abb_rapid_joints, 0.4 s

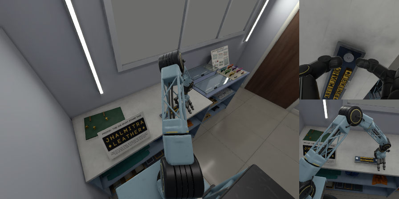R joints 28 59 -29 89 41 43 83, 568 -545 845, 3 2 -100, -94 -35 -3, 27, tips 0 -26 158, 30 120 161, 0 24 160, -30 121 160. Torso joints 575. Base. Camera 11 160 1731, 62 -37 -69, -52 -86 0
MoveAbsJ [28.5,59.1,-29.1,88.6,40.7,42.9,83.2], vmax, fine, tool0;
g_MoveTo 26.8;
Set_thumb [0.0,-26.2,158.0];
Set_index [30.3,120.1,161.0];
Set_middle [0.0,23.9,160.0];
Set_ring [-30.3,120.8,160.5];
Set_torso [574.7];
Set_base [0.0,0.0,0.0];

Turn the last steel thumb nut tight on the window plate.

MoveAbsJ [27.0,54.5,-31.5,90.5,38.1,46.0,83.9], vmax, fine, tool0;
g_MoveTo 41.7;
Set_thumb [0.0,-35.3,158.1];
Set_index [30.3,123.9,157.5];
Set_middle [0.0,33.1,160.0];
Set_ring [-30.3,123.8,157.8];
